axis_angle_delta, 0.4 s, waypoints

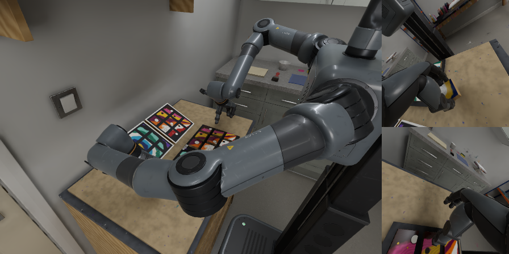R 418 -179 100, 1 0 -100, -35 -94 -1, 85, tips 16 -4 124, 28 97 125, 6 98 125, -13 40 65. L 487 318 78, 0 -1 -100, 88 47 0, 45, tips 17 -16 123, 26 -78 124, 6 -77 125, -13 -42 57. Base. Camera 186 631 645, 37 -71 -60, -88 -48 3

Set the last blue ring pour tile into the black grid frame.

right position: 0.1 -7.1 1.7; rotation: 0.00 0.01 -1.00 30.9; gripper: 9.0; thumb: 0.0 -0.3 0.0; index: 0.1 0.1 0.0; middle: 0.0 0.3 0.0; ring: 0.0 0.0 0.0
left position: -3.2 -4.5 0.0; rotation: -0.03 0.01 1.00 28.4; gripper: 3.0; thumb: 0.1 -1.3 -0.2; index: 0.0 0.6 -0.1; middle: 0.0 0.8 -0.2; ring: 0.0 0.1 0.0
base: 0.0 0.0 0.0
